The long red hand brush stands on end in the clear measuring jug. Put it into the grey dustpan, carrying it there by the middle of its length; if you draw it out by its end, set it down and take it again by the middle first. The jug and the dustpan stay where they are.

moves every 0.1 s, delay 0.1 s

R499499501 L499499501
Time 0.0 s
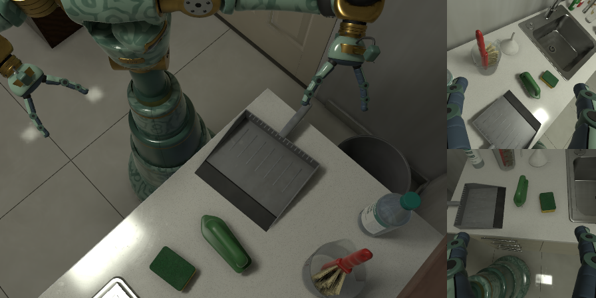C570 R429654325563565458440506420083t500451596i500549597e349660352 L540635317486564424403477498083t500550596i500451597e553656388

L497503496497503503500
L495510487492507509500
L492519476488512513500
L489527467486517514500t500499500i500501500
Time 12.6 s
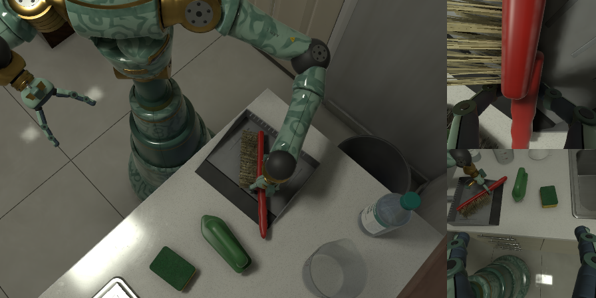C570 R429665325563565458440506420083t500450596i500549597e351674350 L520747312483598491599517497016t500516595i500489595e546690375

Lt500503500i500496500
Li500497499
Lt500502500
Li500496500
Lt500501501i500495501
Lt500502501
Li500496501
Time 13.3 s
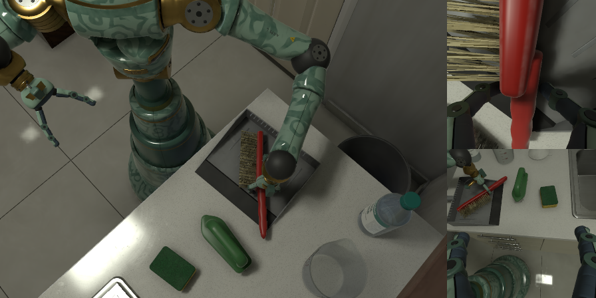C570 R429665325563565458440506420083t500450596i500549597e351674350 L520747312483598490599517497028t500520595i500481596e546690375

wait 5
L500499500
hold
hold
L499497501t500502500i500498500
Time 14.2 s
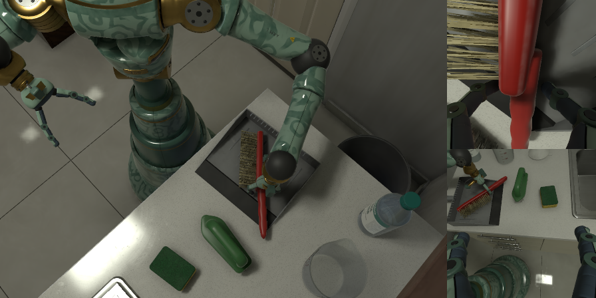C570 R429665325563565458440506420083t500450596i500549597e351674350 L520747312483598490599517497032t500522596i500478596e546690375

L501490502t500514500i500486500
L503481503
L506471506t500510500i500490500
L510463508
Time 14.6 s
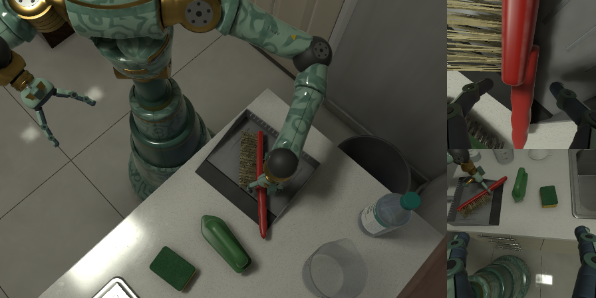C570 R429665325563565458440506420083t500450596i500549597e351674350 L521743312483598490599517497052t500532596i500469597e547688376

L513460509
L513462509
L511468508
L509476506
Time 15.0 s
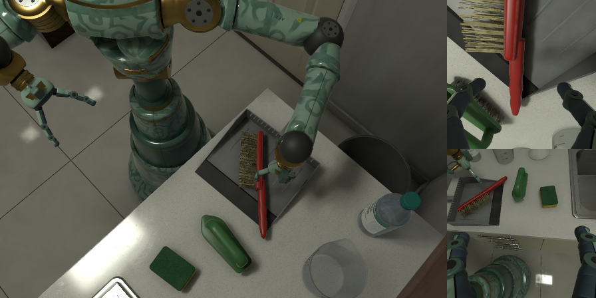C570 R429665325563565458440506420083t500450596i500549597e351674350 L526727315483598490599517497059t500535596i500465597e551677380

L504487504
L501495502
hold
hold
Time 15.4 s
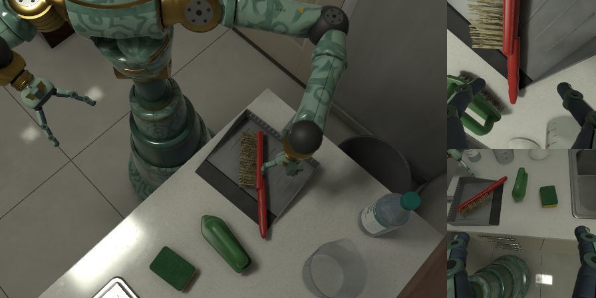C570 R429665325563565458440506420083t500450596i500549597e351674350 L529720317483598490599517497059t500535596i500465597e552672382

hold
hold
hold
hold
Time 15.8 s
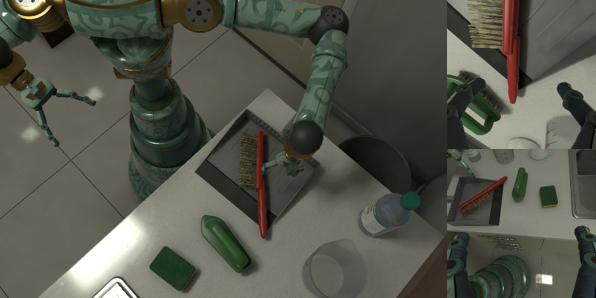C570 R429665325563565458440506420083t500450596i500549597e351674350 L529720317483598490599517497059t500535596i500465597e552672382

hold
hold
hold
hold
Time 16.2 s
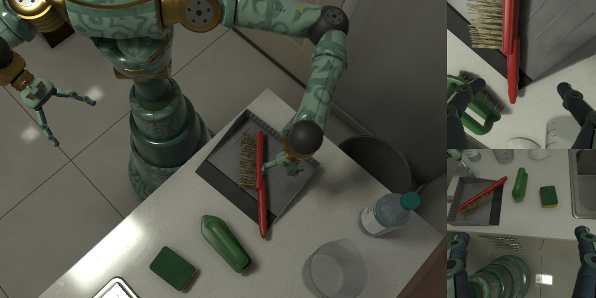C570 R429665325563565458440506420083t500450596i500549597e351674350 L529720317483598490599517497059t500535596i500465597e552672382

done
